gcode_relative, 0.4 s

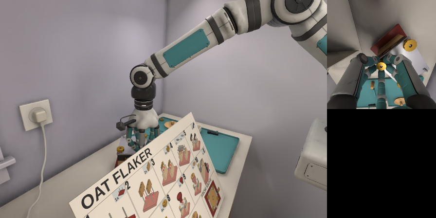R 578 359 905, 0 0 -100, 68 -74 0, 24, tips 0 -20 147, 19 -6 147, 11 16 147, -12 16 147, -19 -6 147. Base. Camera 166 722 1259, 62 -70 -36, -73 -68 4

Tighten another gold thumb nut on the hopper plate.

G91 G1 X0.4 Y-0.1 Z0.1 A-0.1 B0.0 C-1.9 S4.9
M100 (thumb) 0.0 13.3 -7.9
M100 (index) -18.7 6.0 -13.0
M100 (middle) -11.1 -16.3 -12.9
M100 (ring) 11.3 -15.3 -12.1
M100 (little) 18.5 6.4 -12.9
